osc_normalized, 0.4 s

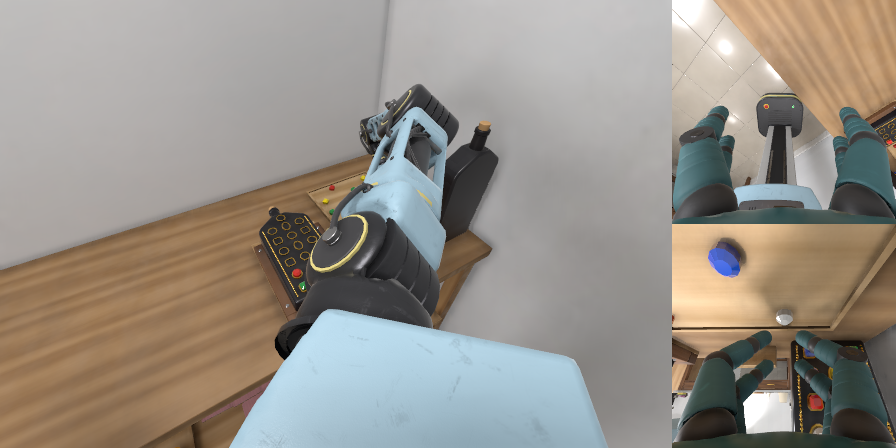R 26 -674 53, -42 45 -79, -73 -69 0, 24, tips 19 -20 131, 19 20 131, -19 20 131, -19 -20 131. L 445 -37 347, 0 0 -100, 0 -100 0, 112, tips 19 66 131, 19 -66 131, -19 -66 131, -19 66 131. Base. Head -77 44. Camera 70 -83 564, 15 -70 -70, -98 -22 0

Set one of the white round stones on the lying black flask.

[0.012, -0.024, -0.116, 0.000, 0.000, 0.000, 0.57, 0.000, 0.000, 0.000, 0.000, 0.000, 0.000, 0.000, 0.000, 0.000, 0.000, 0.000, 0.000, 0.001, -0.002, -0.001, 0.000, 0.000, 0.000, -1.00, 0.000, 0.000, 0.000, 0.000, 0.000, 0.000, 0.000, 0.000, 0.000, 0.000, 0.000, 0.000, 0.000, 0.000, 0.000, 0.000, 0.000]
